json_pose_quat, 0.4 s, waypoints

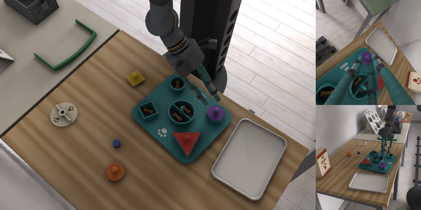R 408 327 110, -2 65 -76, -3 76 65, 35. Camera 894 525 996, -35 -31 -88, -63 78 -2
{"arm": {"position": [0.408, 0.327, 0.110], "rotation": [0.007, 0.018, -0.938, -0.346], "gripper": 0.035}}

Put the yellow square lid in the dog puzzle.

{"arm": {"position": [0.405, 0.303, 0.113], "rotation": [0.083, 0.225, -0.910, -0.338]}}
